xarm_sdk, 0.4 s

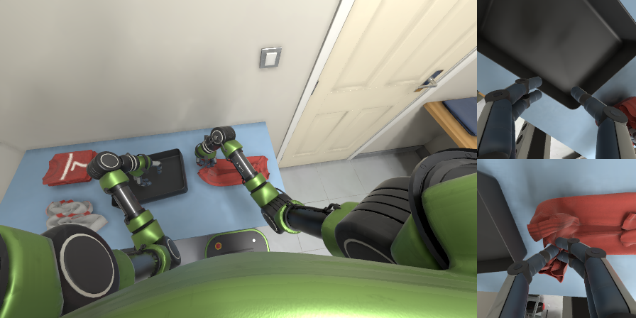R 489 91 943, 0 11 -99, 0 -99 -11, 0, tips 0 -5 145, 12 7 146, -12 7 146. L 446 331 972, 0 -1 -100, 65 -76 1, 45, tips 0 31 146, 12 -30 147, -12 -30 147. Base. Head -8 62. Camera 97 -8 1703, 46 -7 -88, -14 -99 0
right.set_servo_cartesian([489.2, 90.8, 943.3, -173.4, -0.1, 0.2])
right.set_gripper_position(0)
right.move_thumb(0.0, -4.9, 145.5)
right.move_index(11.5, 6.8, 146.5)
right.move_middle(-11.5, 6.7, 146.0)
left.set_servo_cartesian([445.5, 330.5, 971.8, 179.6, 0.1, 40.2])
left.set_gripper_position(300)
left.move_thumb(0.0, 31.4, 145.7)
left.move_index(11.5, -30.5, 146.5)
left.move_middle(-11.5, -30.0, 146.5)
base.move(0.0, 0.0, 0.0)
head.move(-8.1, 62.0)

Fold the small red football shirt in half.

right.set_servo_cartesian([489.2, 44.5, 972.0, -168.8, 0.1, 0.2])
right.move_thumb(0.0, 25.1, 125.3)
right.move_index(11.5, -16.9, 133.7)
right.move_middle(-11.5, -15.9, 133.8)
left.set_servo_cartesian([445.6, 330.6, 971.7, 179.6, 0.1, 40.2])
left.set_gripper_position(303)
left.move_thumb(0.0, 31.3, 145.7)
left.move_index(11.5, -31.1, 146.4)
left.move_middle(-11.5, -30.2, 146.8)
base.move(0.1, -0.2, 0.0)
